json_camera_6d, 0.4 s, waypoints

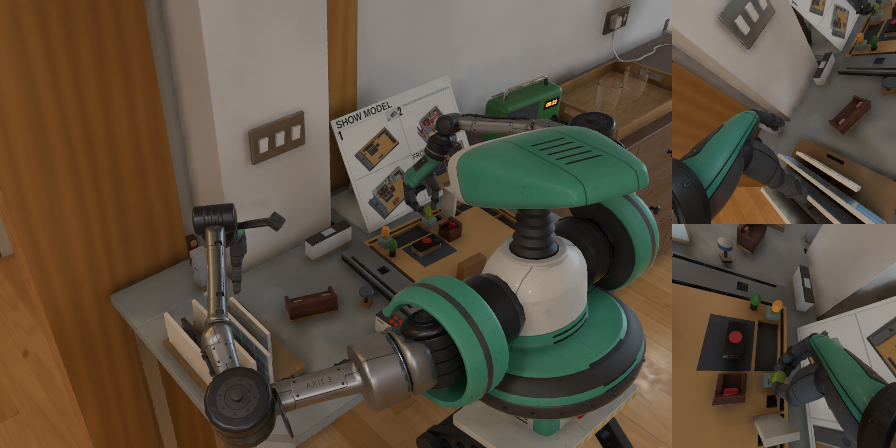R 227 -42 1729, 27 81 53, -95 30 4, 13, tips 15 30 124, 24 58 126, 6 58 126, -10 43 56, -22 42 51. L -193 86 1349, 1 81 59, 8 59 -80, 96, tips 15 12 123, 24 -106 124, 6 -106 125, -10 -40 66, -21 -39 60. Base. Camera 1070, -1 -80 -59
{"right": {"position": [0.227, -0.042, 1.729], "rotation": [0.128, 0.511, -0.850, -0.953, 0.301, 0.038], "gripper": 0.013, "thumb": [0.015, 0.030, 0.124], "index": [0.024, 0.058, 0.126], "middle": [0.006, 0.058, 0.126], "ring": [-0.010, 0.043, 0.056], "little": [-0.022, 0.042, 0.051]}, "left": {"position": [-0.193, 0.086, 1.349], "rotation": [0.997, -0.058, 0.054, 0.078, 0.590, -0.804], "gripper": 0.096, "thumb": [0.015, 0.012, 0.123], "index": [0.024, -0.106, 0.124], "middle": [0.006, -0.106, 0.125], "ring": [-0.010, -0.040, 0.066], "little": [-0.021, -0.039, 0.060]}, "base": [0.000, 0.000, 0.000]}

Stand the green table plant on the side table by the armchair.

{"right": {"position": [0.229, -0.041, 1.730], "rotation": [0.154, 0.551, -0.820, -0.980, 0.189, -0.058], "gripper": 0.001, "thumb": [0.016, 0.044, 0.120], "index": [0.022, 0.050, 0.123], "middle": [0.006, 0.050, 0.122], "ring": [-0.011, 0.042, 0.056], "little": [-0.021, 0.041, 0.052]}, "left": {"position": [-0.192, 0.086, 1.349], "rotation": [0.996, -0.063, 0.060, 0.086, 0.589, -0.803], "gripper": 0.096, "thumb": [0.015, 0.012, 0.123], "index": [0.024, -0.106, 0.124], "middle": [0.005, -0.106, 0.125], "ring": [-0.010, -0.040, 0.066], "little": [-0.021, -0.039, 0.059]}, "base": [0.000, 0.000, 0.001]}
